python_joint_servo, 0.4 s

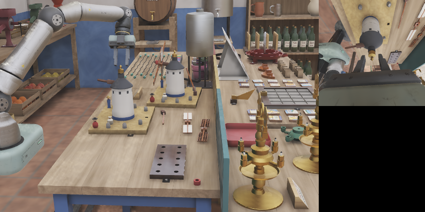R joints -52 39 -3 59 -17 104 -42, 443 376 264, 0 -48 -88, 100 0 -1, 38. Torso joints 452. Base. Camera 794 -1416 647, -10 95 -31, 99 10 -3
arm.servo_j([-0.901, 0.678, -0.051, 1.036, -0.294, 1.810, -0.736])
arm.gripper.move(0.038)
torso.move(0.452)
base.move(0.000, 0.000, 0.000)

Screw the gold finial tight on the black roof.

arm.servo_j([-0.802, 0.505, -0.001, 1.228, -0.157, 1.570, -0.774])
arm.gripper.move(0.044)
